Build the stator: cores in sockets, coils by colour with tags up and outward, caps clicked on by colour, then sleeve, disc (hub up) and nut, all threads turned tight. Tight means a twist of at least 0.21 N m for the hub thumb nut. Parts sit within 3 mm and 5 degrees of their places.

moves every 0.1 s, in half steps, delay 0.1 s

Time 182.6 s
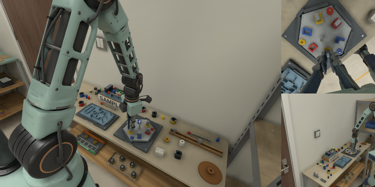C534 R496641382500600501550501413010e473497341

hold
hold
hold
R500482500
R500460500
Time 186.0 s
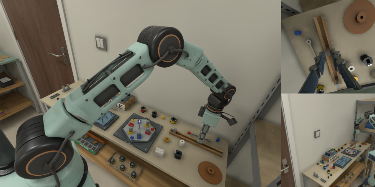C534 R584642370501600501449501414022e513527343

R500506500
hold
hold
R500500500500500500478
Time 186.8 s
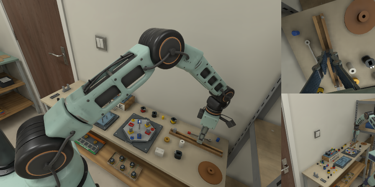C534 R584644370501600501449501414009e513528344

hold
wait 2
R500482500
R498462500500502500500
R485434506500508500500
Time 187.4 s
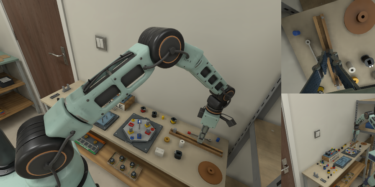C534 R584642370501600501449501414009e513527343

R466422516500514502500
R434434530500526502500
R404458540500538502500
R383480549498544500500
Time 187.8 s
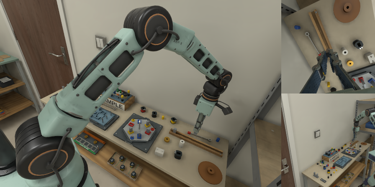C534 R573628374500600501437501423009e504517343

R378494551498548500500
R376500552500548502500
R374500554500550502500
R374500552500550502500
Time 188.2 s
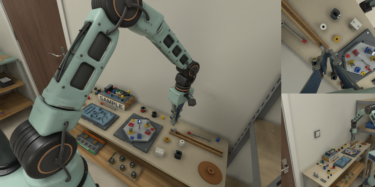C534 R546626386500600501414501450009e486507348

R376502552500550502500
R380506551500548500500
R387514550500546500500
R408532538500536502500
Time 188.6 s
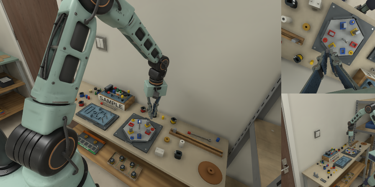C534 R519627397501600501401501484009e470502351

R436548526500526502500
R468548514500514502500
R489532505
R500516500
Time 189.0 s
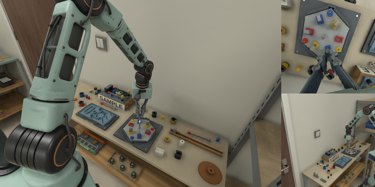C534 R507636402500600500400500500009e463504357

hold
R500500500
hold
R500500500
R500504500
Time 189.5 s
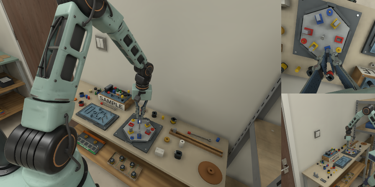C534 R507638402500600501400500500009e464505358

R500508500502500500500
R500510500
R500508500
R500508500
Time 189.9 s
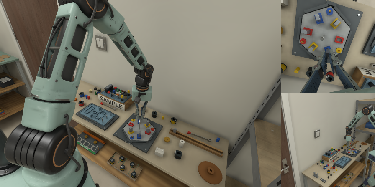C534 R507639402500600501400500500009e465505358

R500508500
R500506500
R500506500
hold
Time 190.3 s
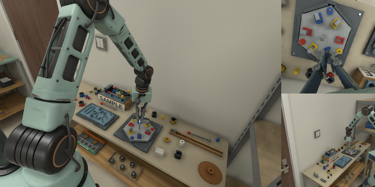C534 R507641402500600501400500500009e465506359

R500504500500500498510
R500504500500500500509
R500502500500500500500
R500500500
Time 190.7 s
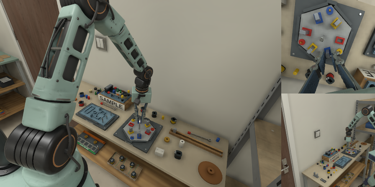C534 R507642402500600501400500500018e465507360

hold
hold
hold
hold
R500482500
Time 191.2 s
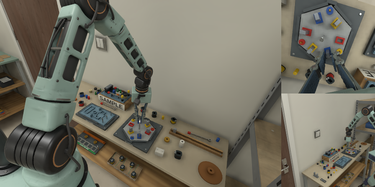C534 R507642402500600501400500500018e465506360

R500464500
R504452499500498500500
R513452496500492500500
R540470489500476500500
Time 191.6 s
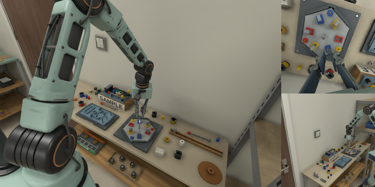C534 R508634402500600502400500499018e463504356

R569490479498458500504
R601502469498438502500
R620502461500424500500
R631500457500418500500
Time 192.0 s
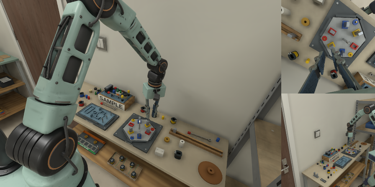C534 R525631397500600501407500463022e471504353

R626502460500420500500
R607516466500430500500
R584530473502446500500
R548534484502468498500
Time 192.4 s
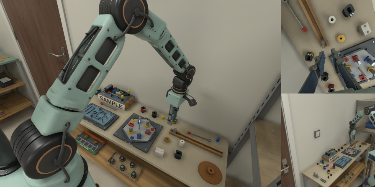C534 R550633388499600501440500420022e490510350

R521530493500484498500
R504516501
hold
hold
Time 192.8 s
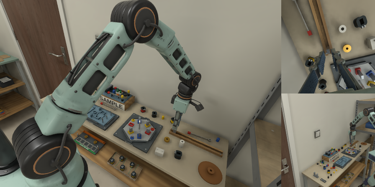C534 R555638387500600501450500414022e496515350

hold
R500500500
hold
R500502500
R500508500
R500516498
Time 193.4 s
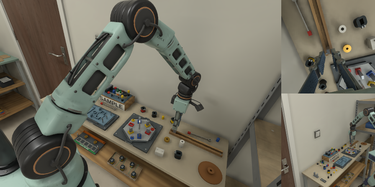C534 R555638387500600501449501414022e496515350

R502526498
R502526500
R500520500
R500510500
